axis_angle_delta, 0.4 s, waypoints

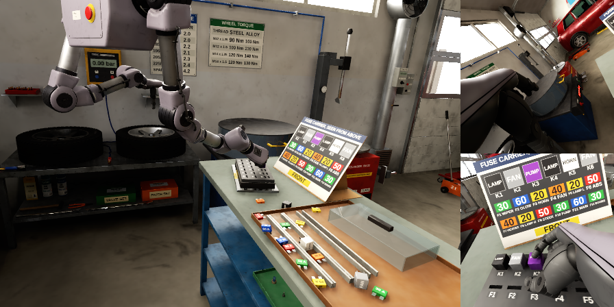R 570 -195 87, 56 46 -68, 56 -82 -10, 21, tips 15 21 124, 23 70 125, 5 44 74, -11 40 66, -27 38 59. L 409 287 310, 47 8 -88, -88 10 -46, 96, tips 15 12 123, 26 -105 124, 5 -106 125, -16 -106 122, -40 -102 103. Base. Camera -508 -910 508, 74 60 -29, 64 -76 5

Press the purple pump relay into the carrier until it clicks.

right position: 0.0 0.1 1.2; rotation: 0.27 0.96 0.04 1.2; gripper: 2.7; thumb: 0.0 -0.2 0.0; index: 0.1 0.9 0.2; middle: 0.0 0.0 0.0; ring: 0.0 0.0 -0.1; little: 0.0 0.0 0.0
left position: -0.1 0.1 0.0
base: 0.0 0.0 0.0
